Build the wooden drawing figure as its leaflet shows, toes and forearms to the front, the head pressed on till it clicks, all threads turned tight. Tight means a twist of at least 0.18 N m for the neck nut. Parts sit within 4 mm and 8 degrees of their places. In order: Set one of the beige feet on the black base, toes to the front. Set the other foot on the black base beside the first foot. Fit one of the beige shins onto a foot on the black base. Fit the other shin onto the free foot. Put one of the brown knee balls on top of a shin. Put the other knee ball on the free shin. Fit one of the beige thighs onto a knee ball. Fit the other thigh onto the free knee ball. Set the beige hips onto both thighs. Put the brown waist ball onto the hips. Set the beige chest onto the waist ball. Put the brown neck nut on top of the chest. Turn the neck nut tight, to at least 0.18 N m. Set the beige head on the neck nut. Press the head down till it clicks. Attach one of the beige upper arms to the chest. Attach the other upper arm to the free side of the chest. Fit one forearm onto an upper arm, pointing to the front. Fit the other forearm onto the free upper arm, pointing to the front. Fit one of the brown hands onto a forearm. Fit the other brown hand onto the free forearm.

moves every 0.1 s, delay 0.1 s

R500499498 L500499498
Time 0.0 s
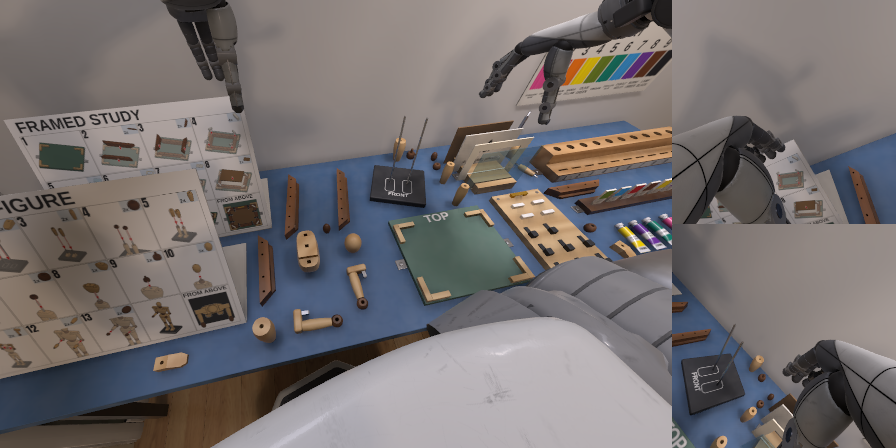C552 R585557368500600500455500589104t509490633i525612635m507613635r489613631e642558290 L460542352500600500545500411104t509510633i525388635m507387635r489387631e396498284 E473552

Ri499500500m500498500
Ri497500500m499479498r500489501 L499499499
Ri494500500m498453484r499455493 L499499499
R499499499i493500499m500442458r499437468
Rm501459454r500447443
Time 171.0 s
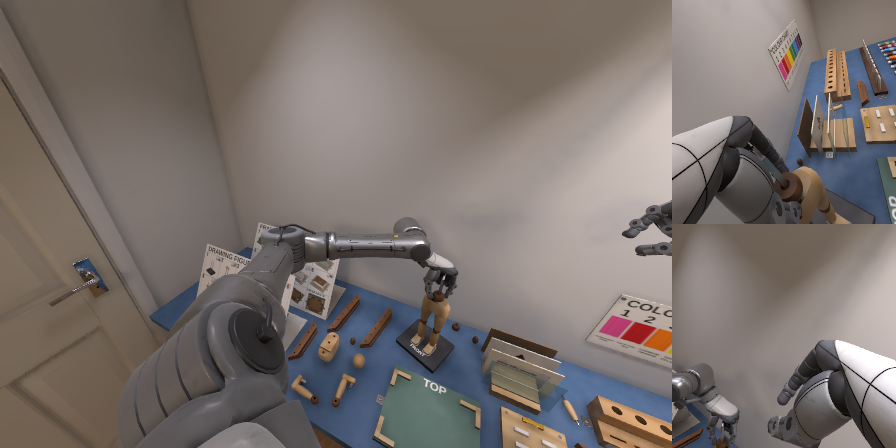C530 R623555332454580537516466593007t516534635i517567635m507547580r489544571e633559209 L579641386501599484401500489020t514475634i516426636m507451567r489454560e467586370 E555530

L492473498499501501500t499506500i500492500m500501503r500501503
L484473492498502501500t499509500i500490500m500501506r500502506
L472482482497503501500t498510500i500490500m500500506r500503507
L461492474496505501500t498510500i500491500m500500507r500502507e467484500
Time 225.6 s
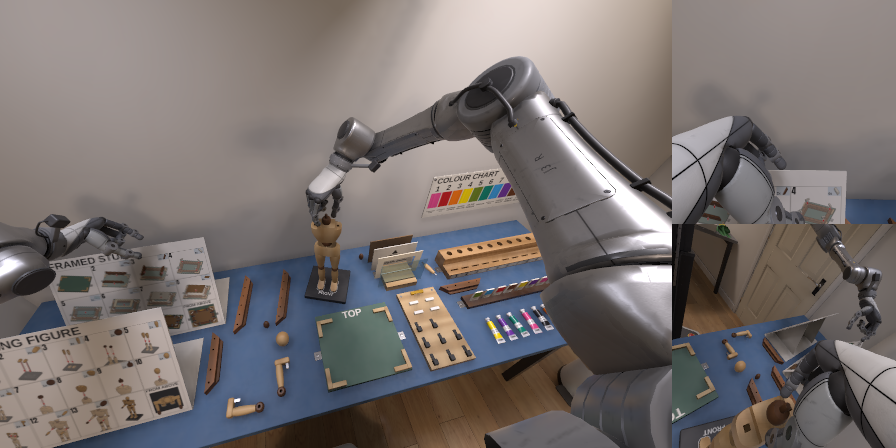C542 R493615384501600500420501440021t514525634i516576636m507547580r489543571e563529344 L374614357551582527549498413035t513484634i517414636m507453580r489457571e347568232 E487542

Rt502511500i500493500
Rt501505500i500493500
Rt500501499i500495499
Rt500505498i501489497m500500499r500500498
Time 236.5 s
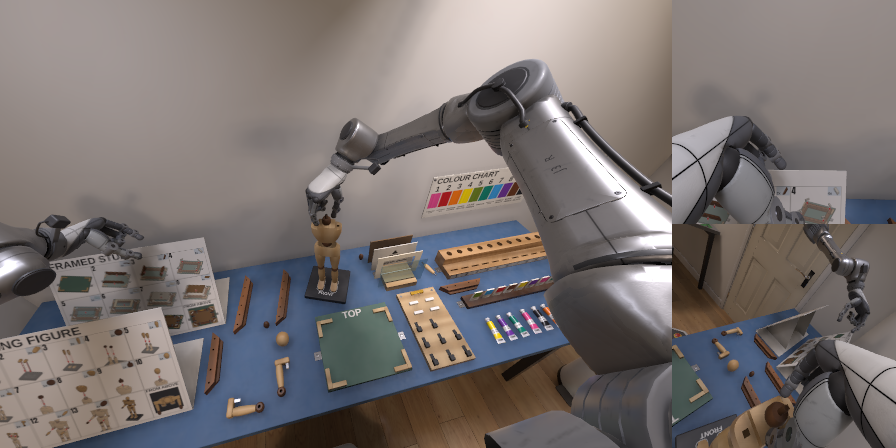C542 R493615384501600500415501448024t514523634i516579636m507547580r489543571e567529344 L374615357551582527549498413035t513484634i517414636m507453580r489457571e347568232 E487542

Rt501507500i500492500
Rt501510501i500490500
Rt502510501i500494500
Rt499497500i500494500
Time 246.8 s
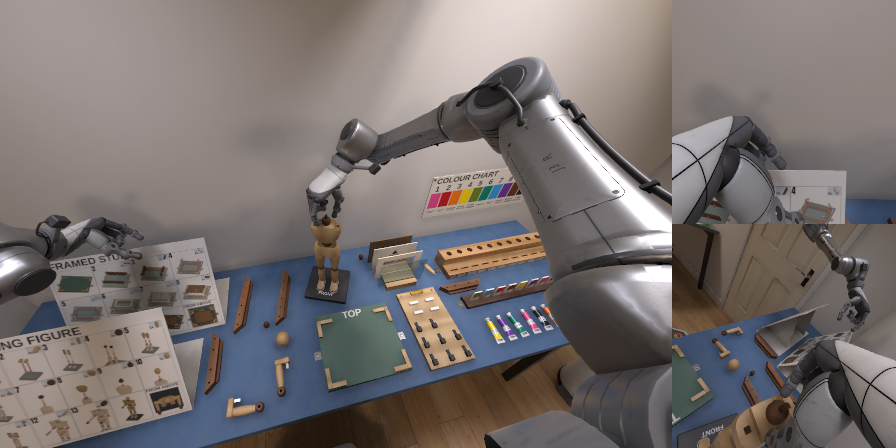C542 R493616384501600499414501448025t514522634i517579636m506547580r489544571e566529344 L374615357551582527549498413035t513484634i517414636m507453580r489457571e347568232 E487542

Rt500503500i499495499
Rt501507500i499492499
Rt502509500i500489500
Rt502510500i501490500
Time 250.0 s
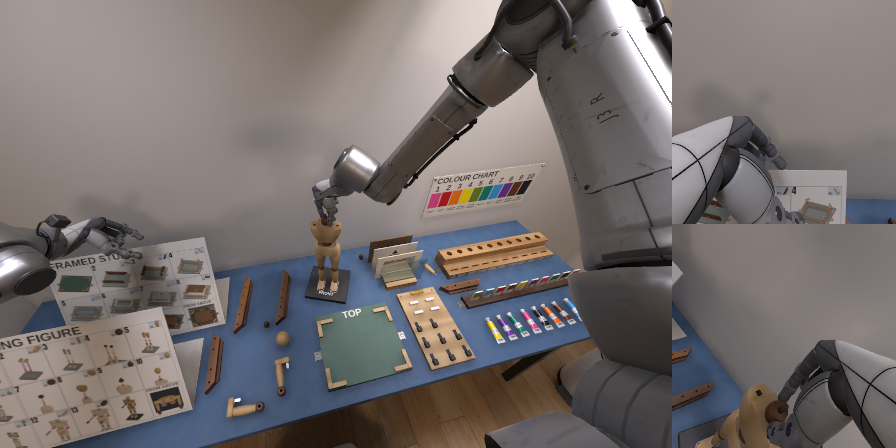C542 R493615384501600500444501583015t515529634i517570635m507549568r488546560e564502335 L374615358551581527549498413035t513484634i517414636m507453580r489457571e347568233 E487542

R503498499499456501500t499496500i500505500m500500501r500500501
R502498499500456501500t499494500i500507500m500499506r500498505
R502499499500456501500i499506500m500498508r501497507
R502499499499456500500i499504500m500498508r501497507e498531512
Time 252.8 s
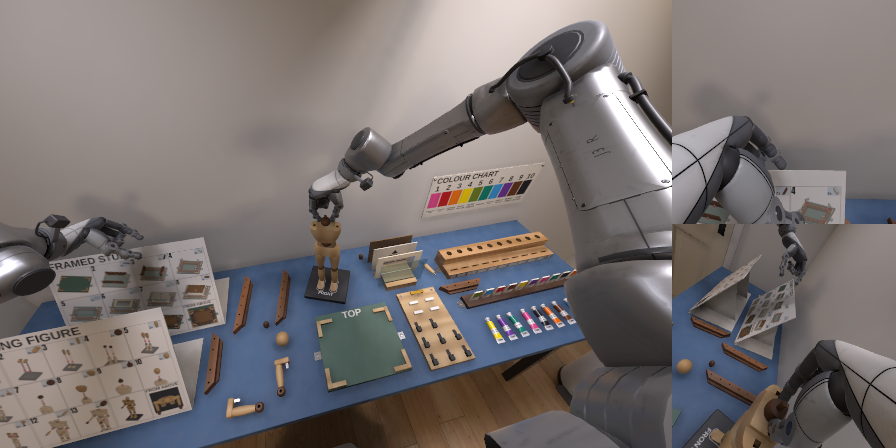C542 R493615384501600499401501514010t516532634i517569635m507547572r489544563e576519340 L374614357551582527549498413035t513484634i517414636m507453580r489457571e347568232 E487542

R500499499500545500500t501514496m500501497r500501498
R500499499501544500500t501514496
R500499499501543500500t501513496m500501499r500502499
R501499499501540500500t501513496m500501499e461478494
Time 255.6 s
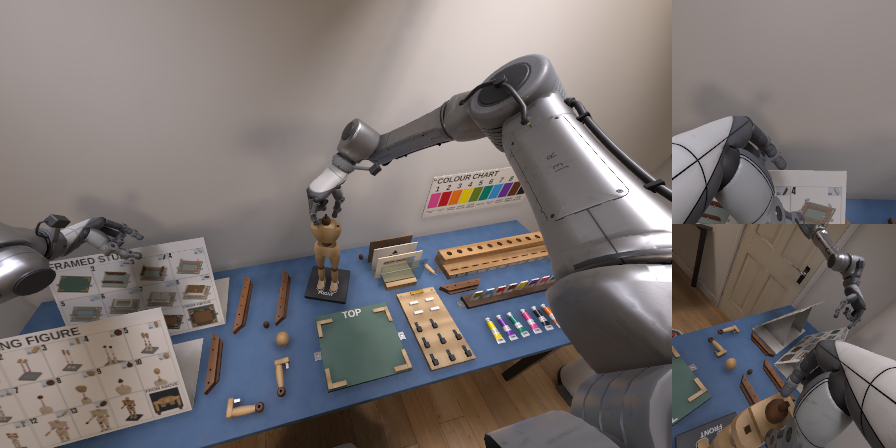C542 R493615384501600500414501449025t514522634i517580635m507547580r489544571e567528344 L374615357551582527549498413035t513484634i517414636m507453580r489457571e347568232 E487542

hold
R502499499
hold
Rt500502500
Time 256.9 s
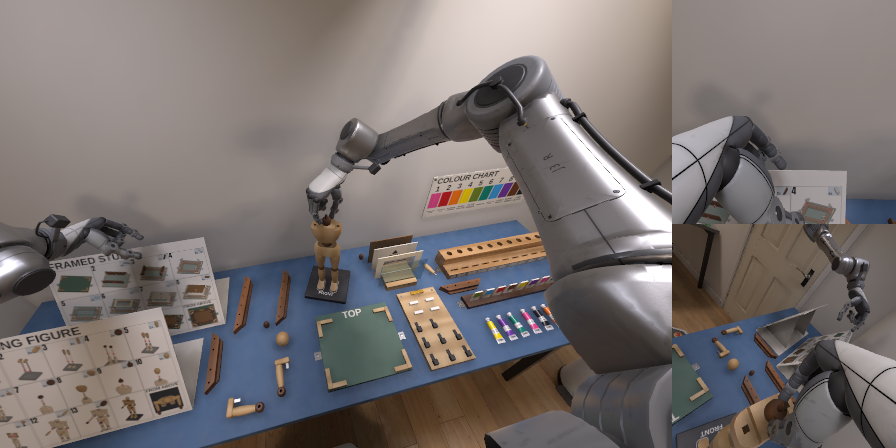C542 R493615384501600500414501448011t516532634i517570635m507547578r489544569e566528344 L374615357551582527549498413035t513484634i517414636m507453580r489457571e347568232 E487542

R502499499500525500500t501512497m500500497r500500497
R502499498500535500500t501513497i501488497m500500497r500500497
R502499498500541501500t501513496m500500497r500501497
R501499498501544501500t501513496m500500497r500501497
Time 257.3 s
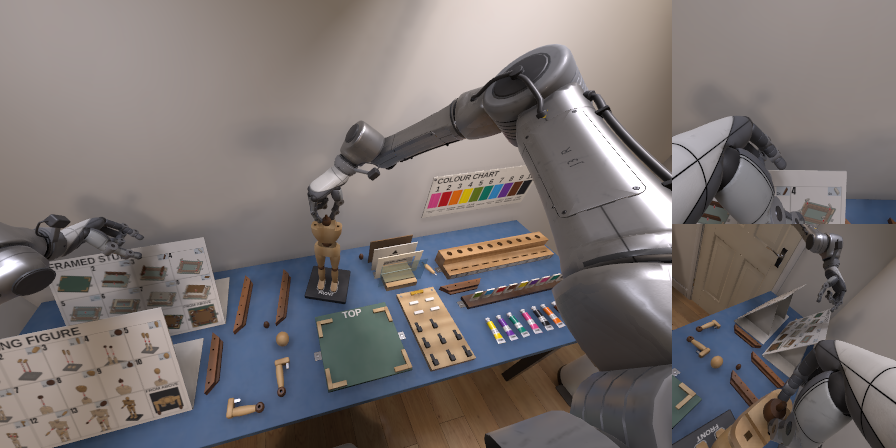C542 R493615384502600499401501483010t516532634i517569635m507547574r489544565e575522341 L374614357551581527549498413035t513484634i517414636m507453580r489457571e347568232 E487542

R501499499501545501500t501513496m500500497r500501497
R500499499500545500500t501513497m500500497
R500499499500545500500t501513497m500500497r500501498
R500500498501544500500t501513497m500501498
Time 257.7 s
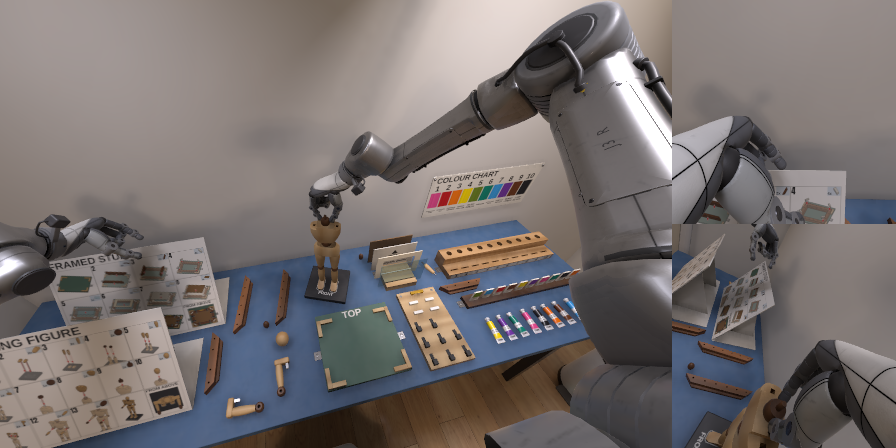C542 R493615384500600498410501544010t516532634i517568635m507548570r489545561e572510337 L374614357551582527549498413035t513484634i517414636m507453580r489457571e347568232 E487542

R500500499501543500500t501514496m500501498r500502499
R501500499501540500500t501513496e462478494
R502500499501534499500t501514496
R503501499501521499500t501513496e479494498
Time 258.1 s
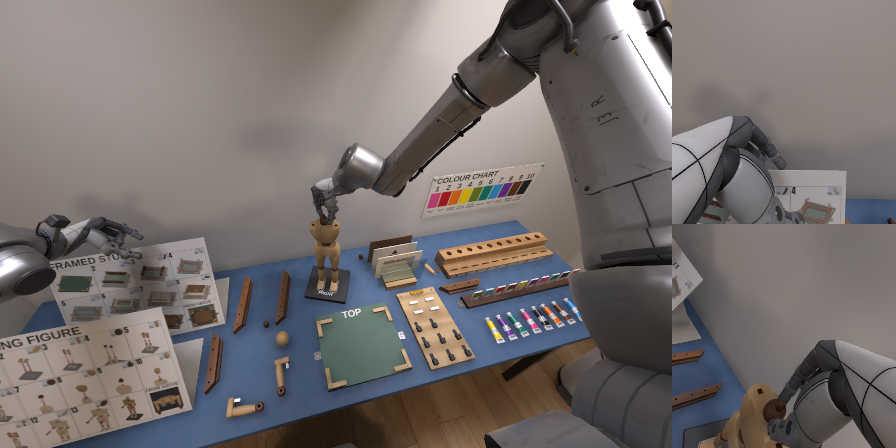C542 R493615385499600499449501586010t516532634i516568635m507549567r489547560e559500334 L374615358551581527549498413035t513484634i517414636m507453580r489457571e347568233 E487542

Rt501513496
Rt501513496
Rt501513497
Rt501513497
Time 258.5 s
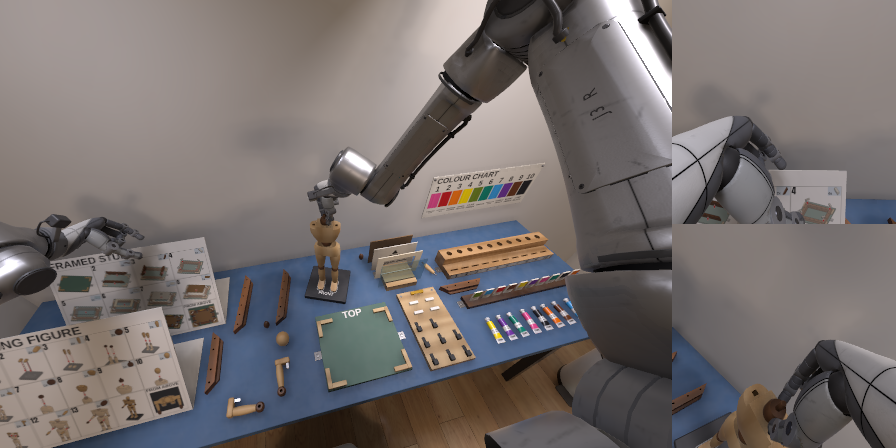C542 R493615385500600499460500592010t516532634i516568635m507549567r489547560e558499334 L374615358551582527549498413035t513484634i517414636m507453580r489457571e347568233 E487542

Rt501512497
R500500499500499500500t500506499i501495499
R501500499500498500500t500500499i500501500e503505503
R501500499500491500500e512509504
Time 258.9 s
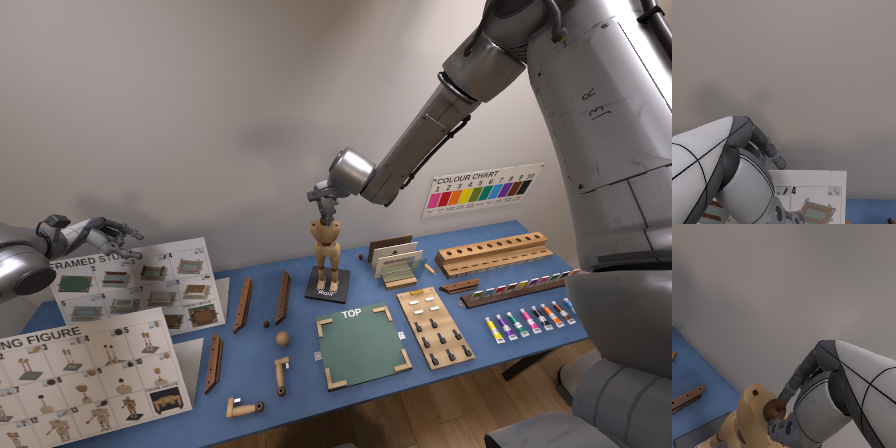C542 R493615385500600500459500591010t516532634i516568635m507549567r489547560e557499334 L374615358551581527549498413035t513484634i517414636m507453580r489457571e347568233 E487542

R501499499500480500500t500500499
R502498500500469500500t500499500i500501500
R502497499500462501500t500499500i500501500
R502498499499458501500t499495500i500505500m500500501r500499501
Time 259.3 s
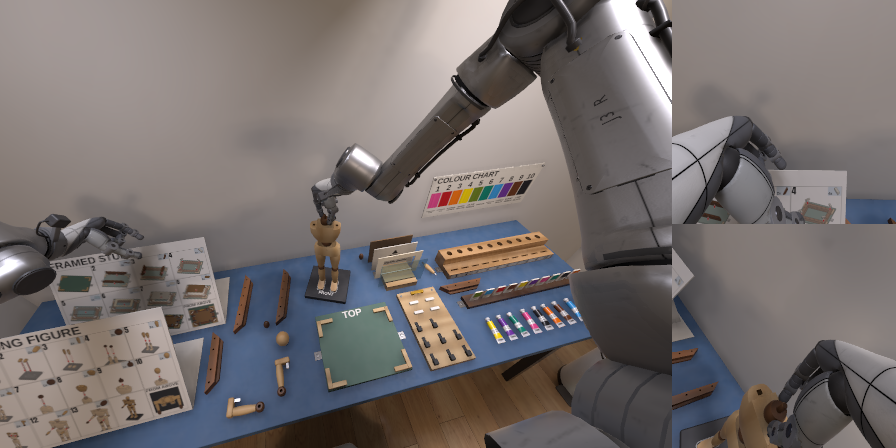C542 R493615384501600500433501574014t515530633i516570635m507549567r489547560e569505336 L374614357551582527549498413035t513484634i517414636m507453580r489457571e347568233 E487542

R502498499499456501500t499492500i500508500m500499506r500498505
R502499500500456500500t499494501m500498508r500497507
R502499500500456501500m500498508r500497507
R501499499499455501500m500500506r500499506e496535513
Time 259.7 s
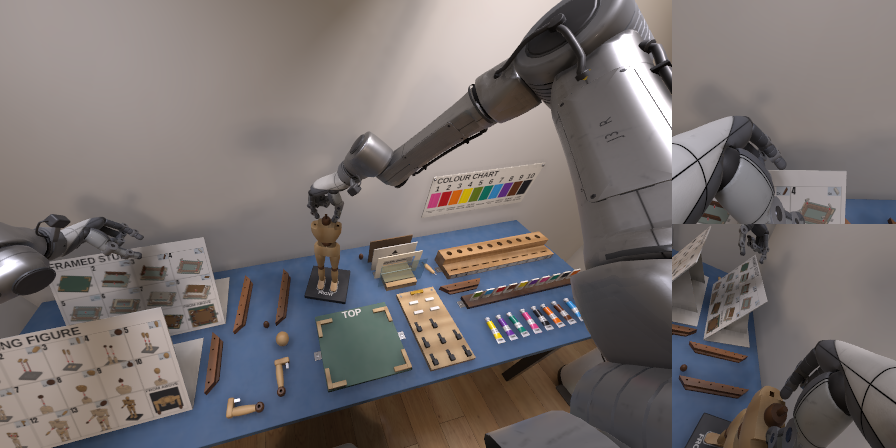C542 R493615384501600500404501530023t514523634i516578635m507547573r489545565e574512338 L374614357551582527549498413035t513484634i517414636m507453580r489457571e347568232 E487542

R502500499499455500500m500501505e490539514
R503501499499459500500
R502502499499464500500r500500501
R501500499499475500500
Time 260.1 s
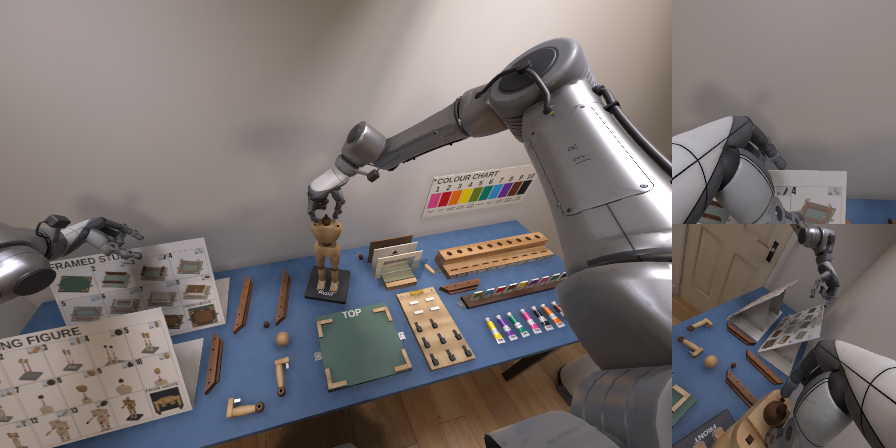C542 R493615384501600500405501469024t514522634i516579635m507547580r489544571e571525342 L374615357551582527549498413035t513484634i517414636m507453580r489457571e347568232 E487542

R501500498500488500500
hold
R502499498
hold
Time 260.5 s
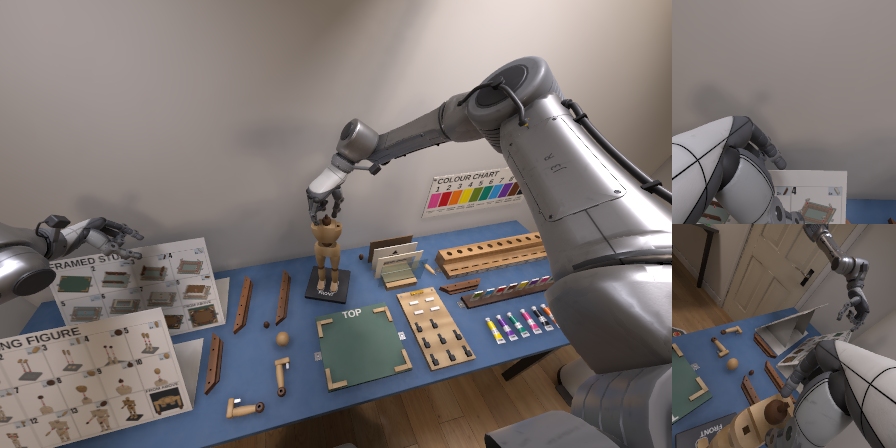C542 R493616384501600500414501448025t514522634i516579635m507547580r489544571e567528344 L374615357551581527549498413035t513484634i517414636m507453580r489457571e347568232 E487542

hold
Rt501503500i500498500
Rt501506500i500495500
Rt502509500i500492500
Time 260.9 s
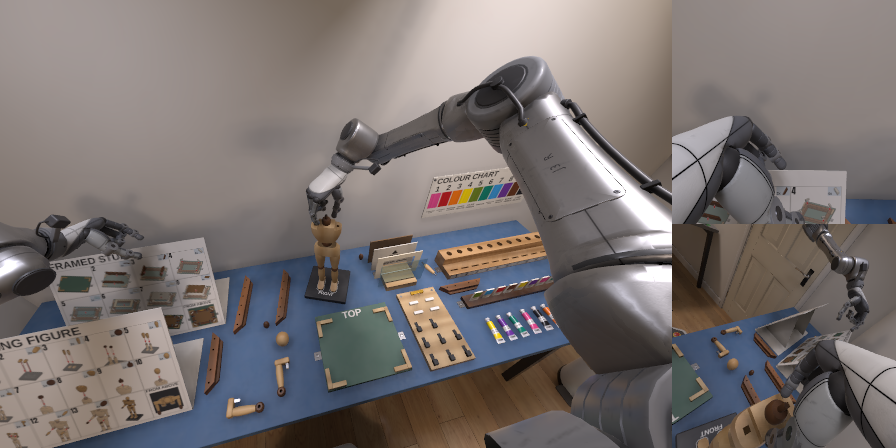C542 R493616384501600500414501449024t514523634i516579635m507547580r489544571e567528344 L374615357551582527549498413035t513484634i517414636m507453580r489457571e347568232 E487542

Rt502511500i500490500
Rt501504500i500495500
Rt500499500i500499500
Rt500505498i501494498m500500499
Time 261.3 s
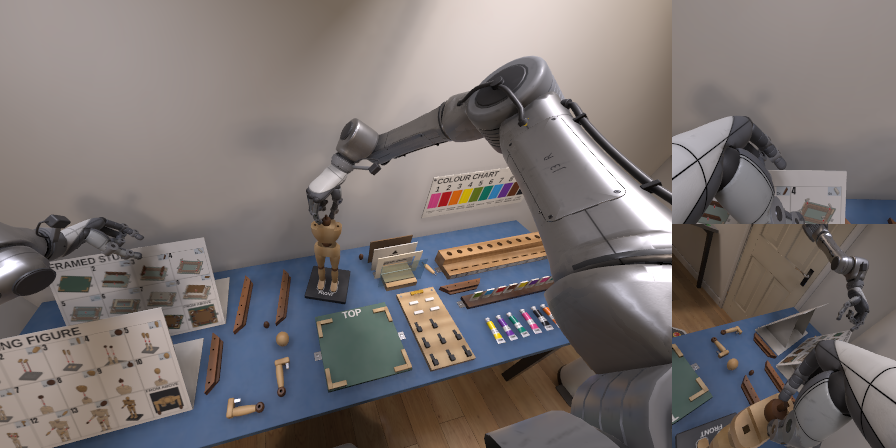C542 R493615384501600500414501449013t515530635i516571636m507547580r489544571e567528344 L374615357551582527549498413035t513484634i517414636m507453580r489457571e347568232 E487542

Rt501511497i502489497m500500496r500500497
R502499499500502500500t501515496i502486496
R502499499500513500500t501513496m500500497r500500497
R502499499500526500500t501514496m500500497r500500497
R502499499500537500500t501513496i502487496m500500497r500500497
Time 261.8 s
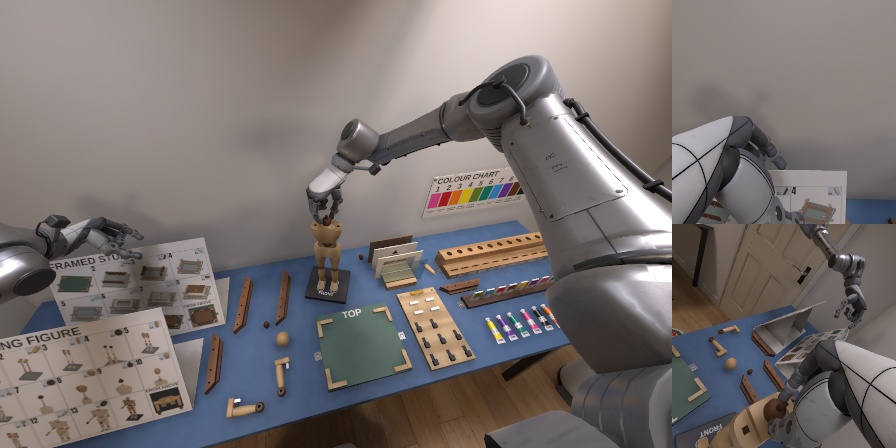C542 R493616384501600500409501459009t516533634i517569635m507548576r489544568e571526343 L374615357551581527549498413035t513484634i517414636m507453580r489457571e347568232 E487542

R502499498500542500500t501513496m500500497r500500497
R501499498500544501500t501513496m500500497r500501497
R500499498501544501500t501513496m500500497r500501497
R500499499501544500500t501513496m500500497r500501497
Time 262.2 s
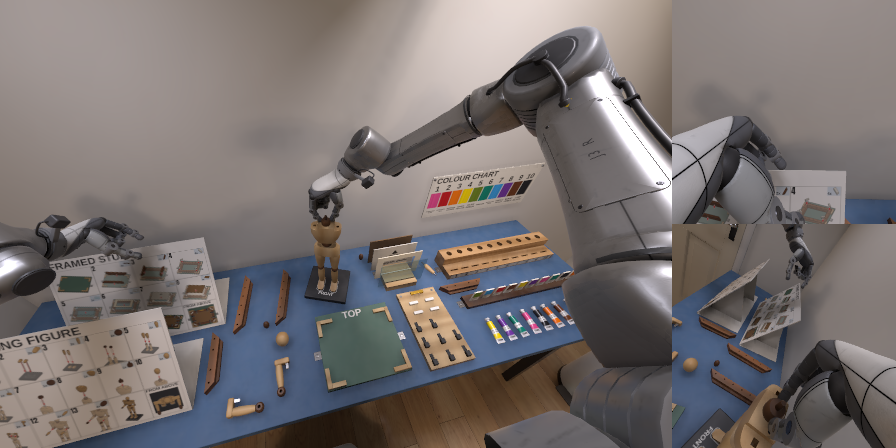C542 R493615384501600499400501508009t516533634i517568635m507548572r489544564e576519340 L374615357551582527549498413035t513484634i517414636m507453580r489457571e347568232 E487542

R500499499501545500500t501513497m500500497
R500500499500545500500t501513497m500501497r500501498
R500499499501543500500t501514497i501488497e460473493
R501499499501539500500t501514496i501489497r500502499
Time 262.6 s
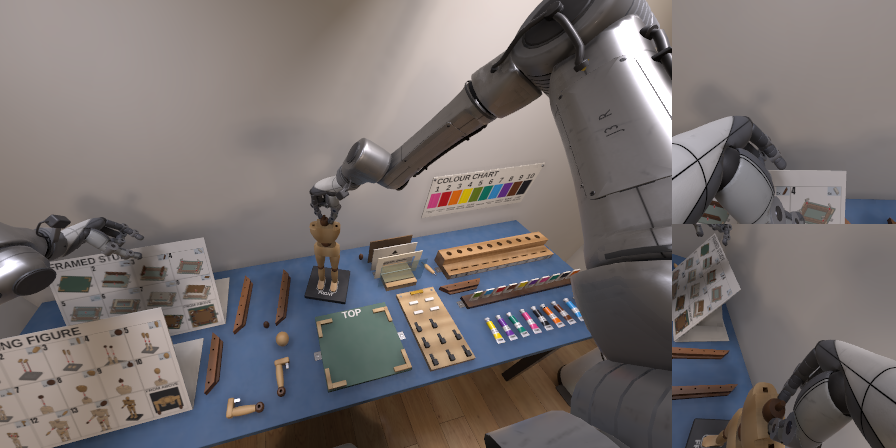C542 R493615385500600498429501570010t516532634i517568635m507548568r489545561e565503335 L374615357551582527549498413035t513484634i517414636m507453580r489457571e347568233 E487542

R503501499501532499500t501514496e468487496
R503501499501519499500t501514496
R502501499501508499500t501514496
Rt501514496
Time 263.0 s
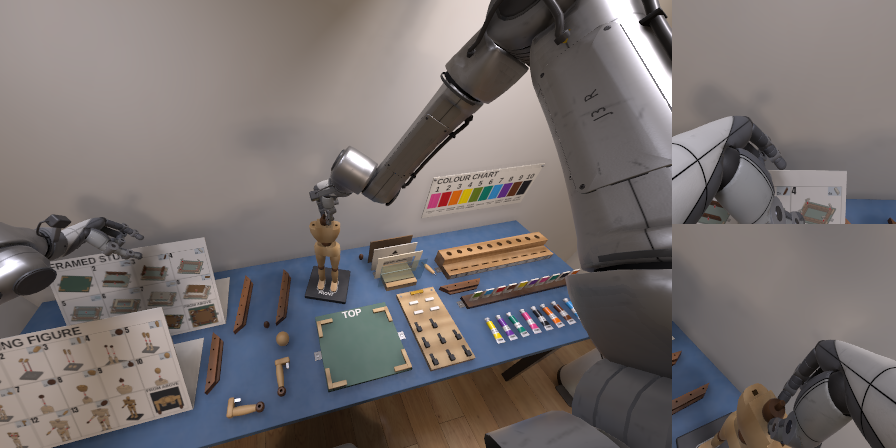C542 R493615385500600499459501591009t516533634i517568635m507549567r489547560e558499334 L374615358551581527549498413035t513484634i517414636m507453580r489457571e347569233 E487542

Rt501514496
Rt501510498i501492498
R500500499500499500500t500503499i500498499
R500500499500495500500t500499500i500501500e508508504
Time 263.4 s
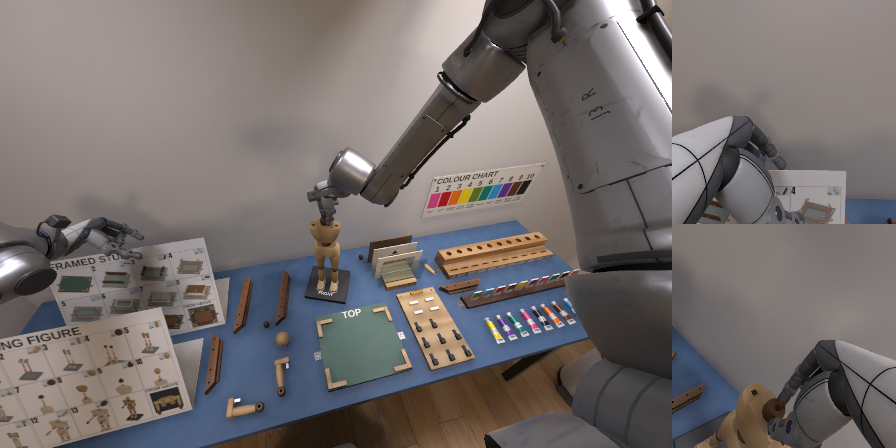C542 R493615385500600499460501592010t516532634i517568635m507549567r489547560e557499334 L374615358551582527549498413035t513484634i517414636m507453580r489457571e347569233 E487542

R500500499500485500500e519512505
R502499499500475500500i500501500
R502498500500465501500t500499500i500501500
R502497499500459501500t499497500i500503500
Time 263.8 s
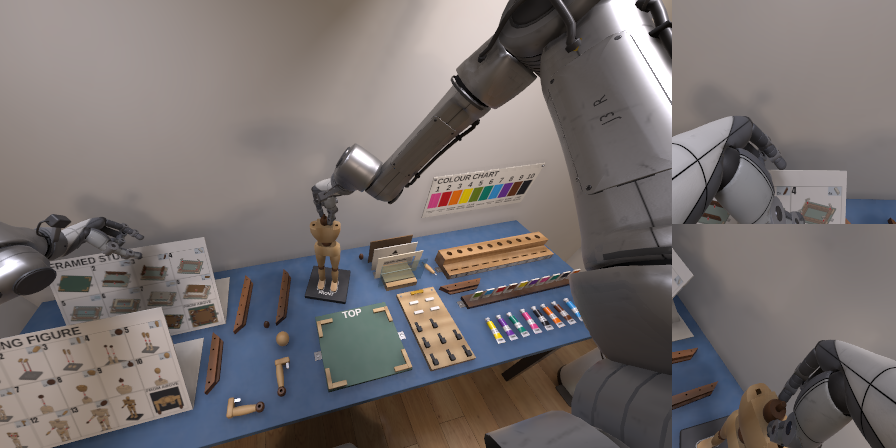C542 R493615384501600499433501574013t515530634i516571635m507549567r489547560e567504336 L374614357551582527549498413035t513484634i517414636m507453580r489457571e347568233 E487542

R502498499500456501500t499493499i500507500m500499504r500498504
R502499499499456500500t499492499i500508500m500498507r500499505
R502500499499456500500t499495500m500499509r500499506
R501499499499455501500m500500507r500499506e498532512
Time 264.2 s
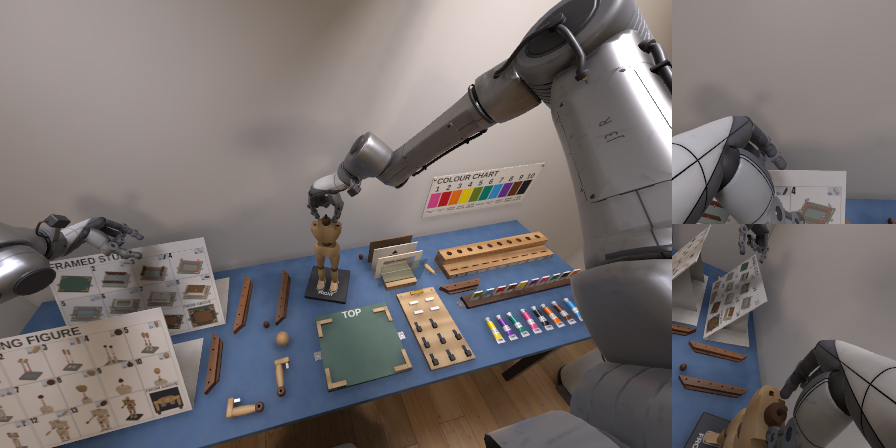C542 R493615384501600500402501522024t514522634i516578635m507547574r489546565e574513338 L374614357551582527549498413035t513484634i517414636m507453580r489457571e347568232 E487542

R501499499499455501500m499500505e495540514
R503501500499457500500r500498504
R504502500499462500500m500500502
R501501499499468500500
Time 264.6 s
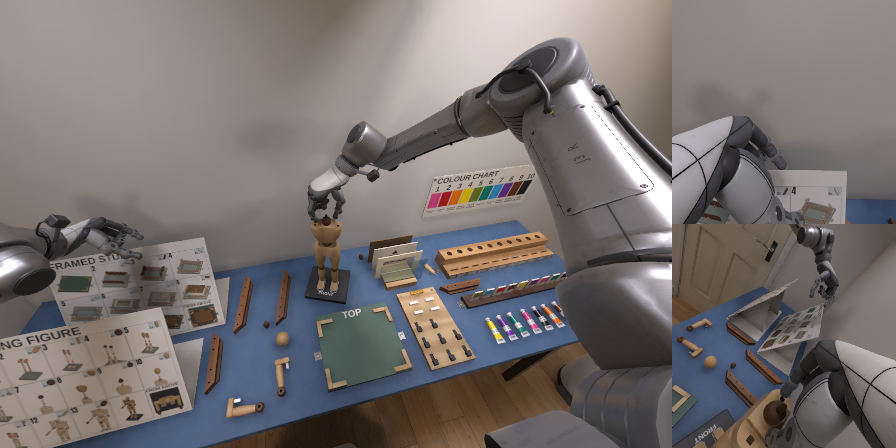C542 R493615384501600500407501464025t514522634i517579635m507547579r489543571e570526343 L374615357551582527549498413035t513484634i517414636m507453580r489457571e347568232 E487542

R500500498500481500500
hold
R502498498500499500500
hold
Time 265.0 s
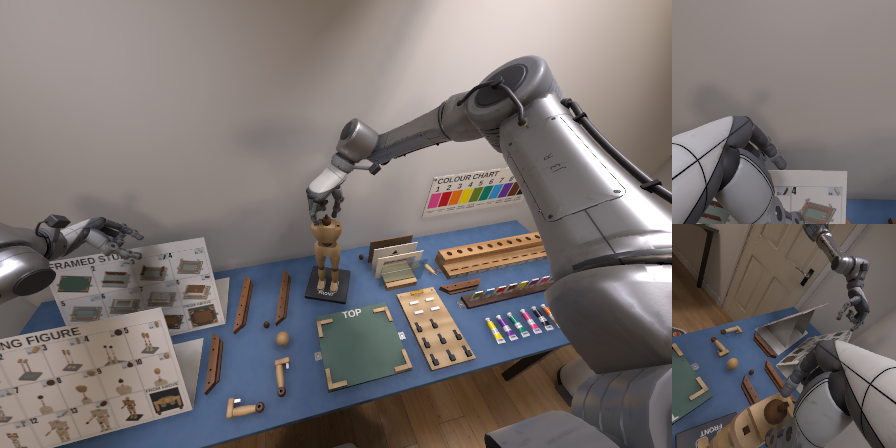C542 R493615384501600500414501448025t514522634i517579635m507547580r489543571e567528344 L374615357551581527549498413035t513484634i517414636m507453580r489457571e347568232 E487542

Rt501502500i500499500
Rt501506500i500496500
Rt502509500i500492500
Rt502510500i500490500
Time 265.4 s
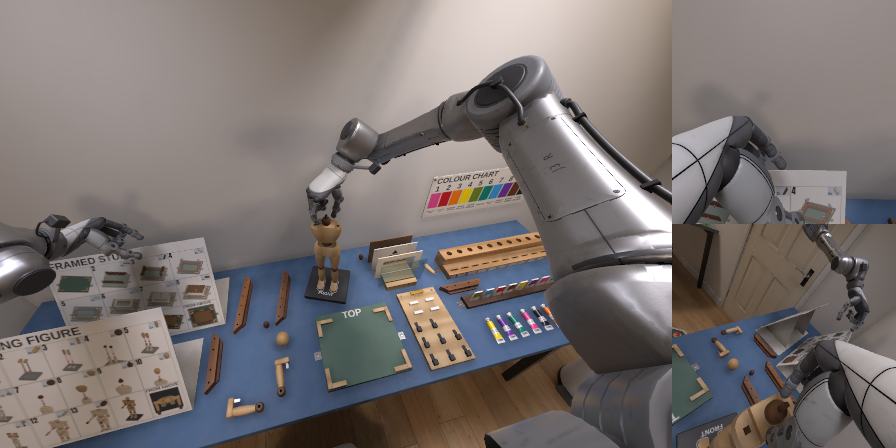C542 R493615384501600500414501449017t515528634i517575635m507547580r489543571e566528344 L374615357551582527549498413035t513484634i517414636m507453580r489457571e347568232 E487542

Rt501506500i500492500
Rt501507498i501493498m500500499r500500499
Rt501516495i502485495m500500497r500500497
Rt502525491i504476491m500500496
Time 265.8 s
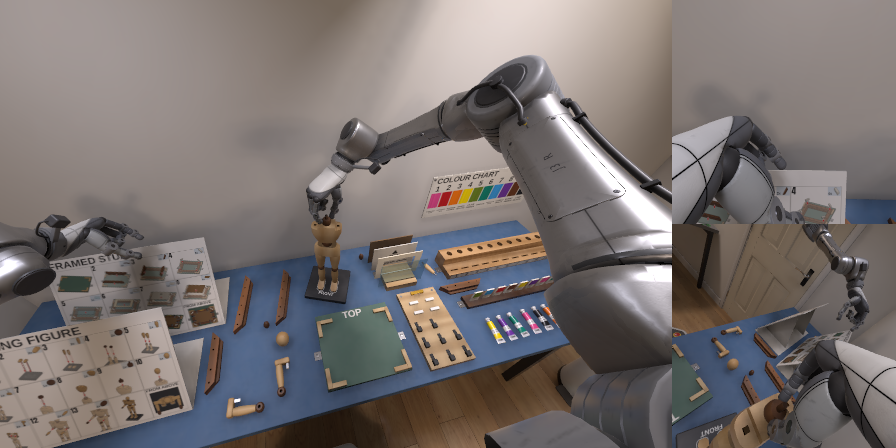C542 R493615384501600500414501449010t516532634i517570635m507547579r489543570e566528344 L374615357551582527549498413035t513484634i517414636m507453580r489457571e347568232 E487542

R501500499500503500500t502524491i504477491r500500497
R502501499500513500500t502524491i504477491m500500497r500500497
R502501498500526500500t502524490i504476490m500500497r500500497
R503501498500540500500t502526490i503475490m500500497r500500497
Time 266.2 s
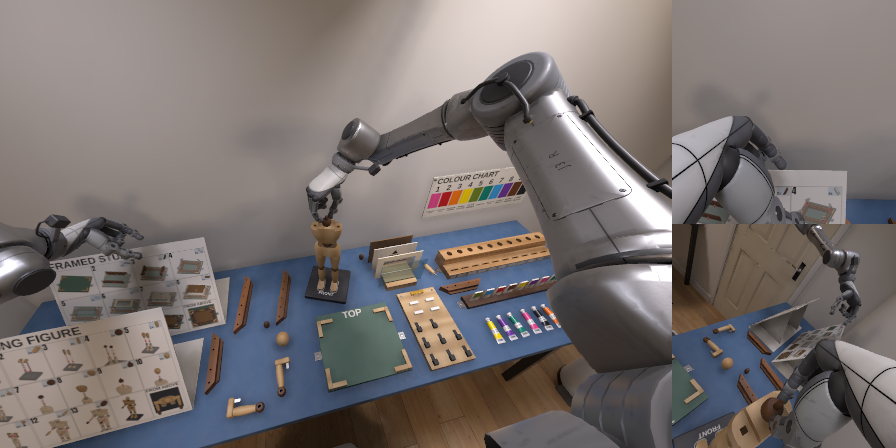C542 R493615385501600500409501459004t516536633i518567634m507547575r489543566e568527343 L374615357551581527549498413035t513484634i517414636m507453580r489457571e347568232 E487542

R503501498500550500500t502526490i502474489m500500497r500501497
R502502498500554500500t502526490m500500497r500501497
R501502498501553501500t502527489i503476490m500500497
R500502498501550501500t503527489m500500497r500501498
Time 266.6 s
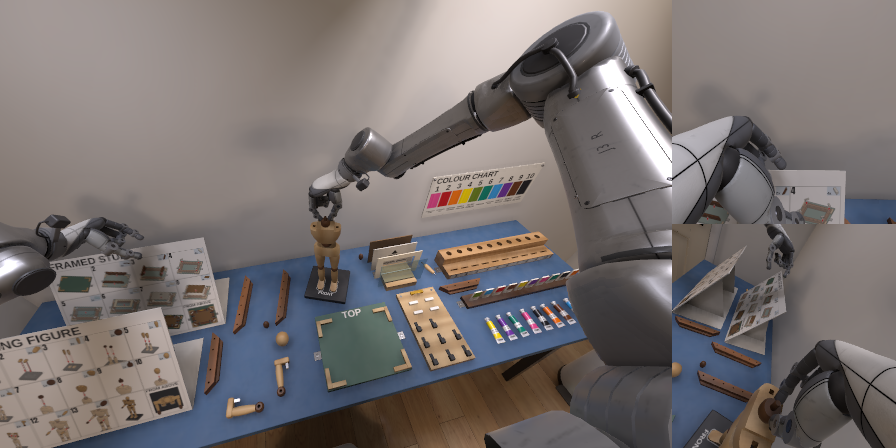C542 R493615385501600499406501534003t516536633i523564634m507547571r489544562e575514338 L374614357551582527549498413035t513484634i517414636m507453580r489457571e346568233 E487542

R500503498500546500500t502522492i497482493m500501498
R500503498500541500500t502516495i495487495r500502500
R500503498501537499500t502511497i495493497m500501501r500501501e463480495
R501503499501530499500t502506499i498499500m500500503r500500503
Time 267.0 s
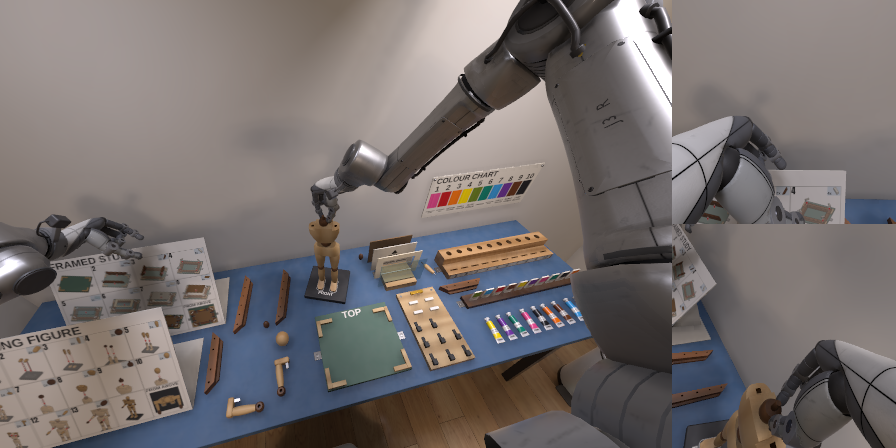C542 R493614385499600499436500577004t516536633i518565634m507548569r489546561e566503336 L374615358551582527549498413035t513484634i517414636m507453580r489457571e347569233 E487542

R502504499500523499500t502505499i499500500m500499505r500499504e478495499
R502504499500514499500t502505499e487501501
Rt502505499m500500504r500499503e493503502
Rt502505499i500497499
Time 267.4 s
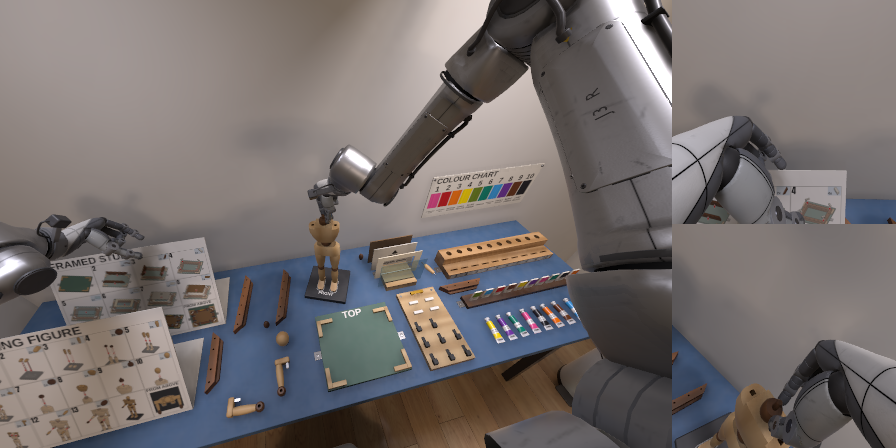C542 R493615385500600499460501592005t516536633i517567635m507547574r489545566e558499334 L374615358551582527549498413035t513484634i517414636m507453580r489457571e347569233 E487542

Rt502504499
Rt501503500i500498500
R501503499500499500500t500501500i500499500m500500499
R501503499500495500500t500499500i500501500r500500499
R501502499500485500500
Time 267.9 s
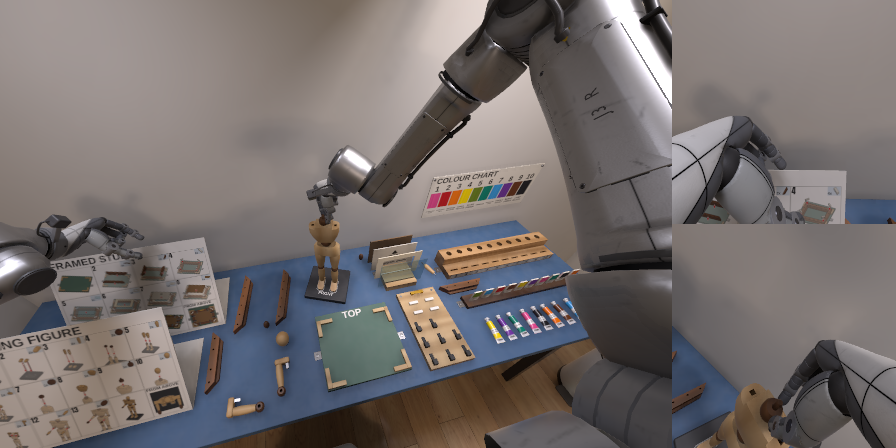C542 R493615385500600499459501591007t516535634i517567635m507547575r489544567e559500335 L374615358551581527549498413035t513484634i517414636m507453580r489457571e347569233 E487542

R501501499500475501500i500501500
R502499499500464501500t500500499i500501500
R503499499500458501500t500498500i500503500
R502498499500454501500t499492500i500508500m500500502r500500502
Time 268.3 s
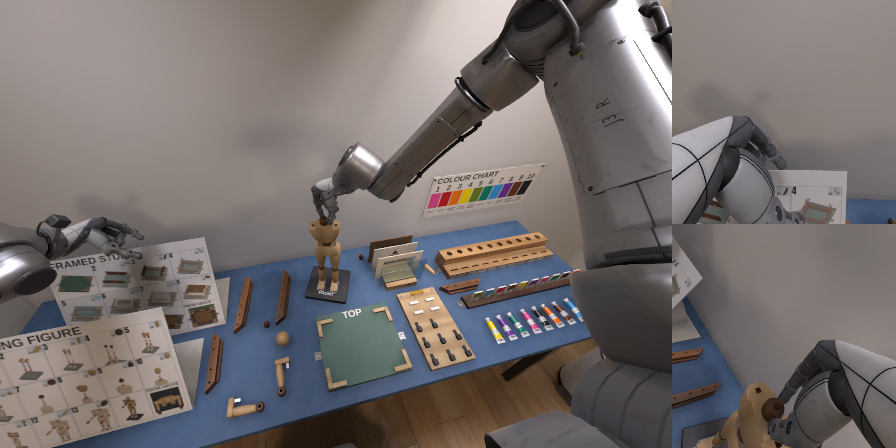C542 R493615385501600499427501569010t516532633i516570635m507547574r489544566e570506336 L374615358551582527549498413035t513484634i517414636m507453580r489457571e347568233 E487542

R502499499500454501500t498489500i500511500r500499504
R502499499500454500500t498489500i500507500m499500502
R501500499499454500500t500496500m499500504r500500503e496533512
R501500499499454500500i500499501r500500502e490538514
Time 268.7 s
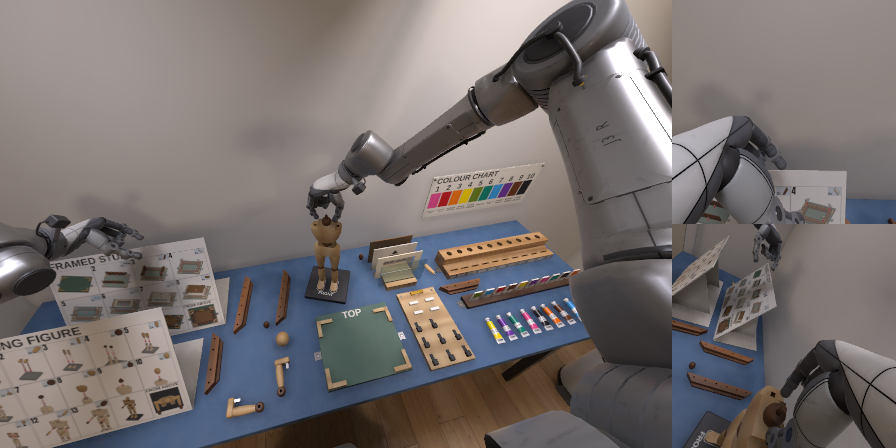C542 R493615385501600500402501520026t514522634i516580635m507547576r489543569e574514338 L374615357551582527549498413035t513484634i517414636m507453580r489457571e347568232 E487542

R503501499499455500500
R503501499499460500500t500501500m500500501e478534512
R502501499499468500500
R502501499499481500500
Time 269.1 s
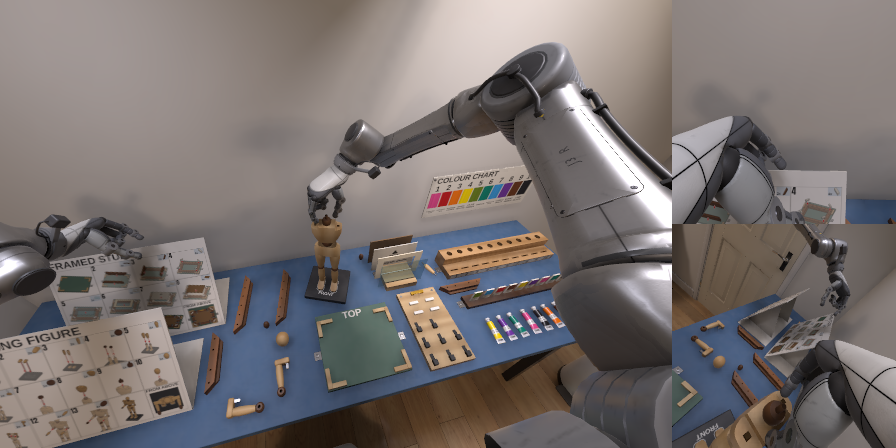C542 R493615384501600500411501454025t514522634i517579636m506547580r489543571e567529344 L374615357551582527549498413035t513484634i517414636m507453580r489457571e347568232 E487542

hold
hold
hold
hold
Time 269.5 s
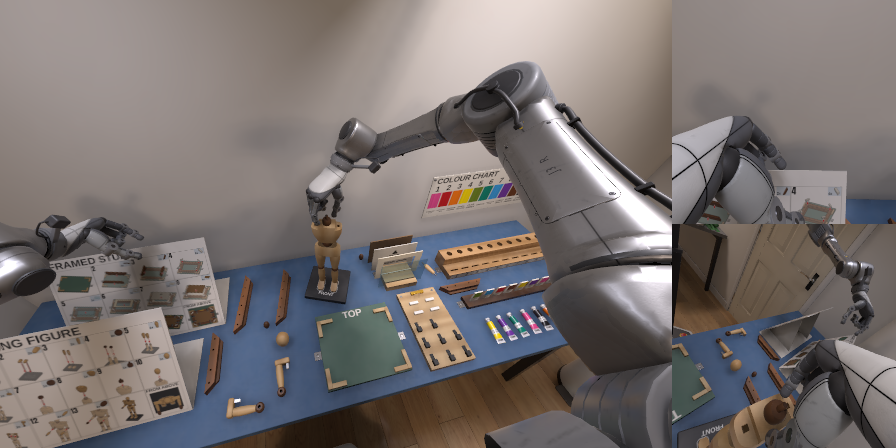C542 R493616384501600500417501445025t514522634i517579636m507547580r489543571e566530344 L374615357551581527549498413035t513484634i517414636m507453580r489457571e347568232 E487542

Rt500499501i500498500
Rt501503501i500495500
Rt501506500i500492499
Rt502510500i500490500
